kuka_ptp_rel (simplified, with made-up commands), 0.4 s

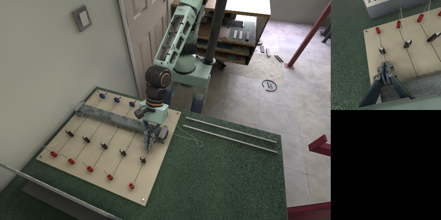R joints -30 24 -34 108 30 24 158, 623 22 43, 50 0 -87, 0 -100 0, 0. Torso joints 236. Base. Camera 873 201 644, -58 -23 -78, -35 94 -2

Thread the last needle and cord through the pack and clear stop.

PTP_REL {A1 -0.31, A2 3.06, A3 -2.12, A4 -6.60, A5 -2.19, A6 8.85, A7 3.06}
GRIP(0.0)
